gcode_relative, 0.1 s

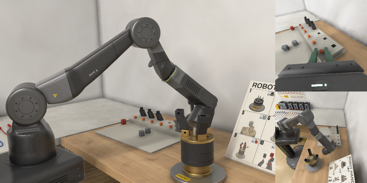R 670 -161 48, 53 74 -42, 81 -58 -1, 23. Base. Camera -394 -896 466, 72 67 -19, 67 -74 -4

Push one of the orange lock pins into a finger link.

G91 G1 X-0.4 Y-0.2 Z0.0 A-0.2 B-0.5 C0.0 S0.5
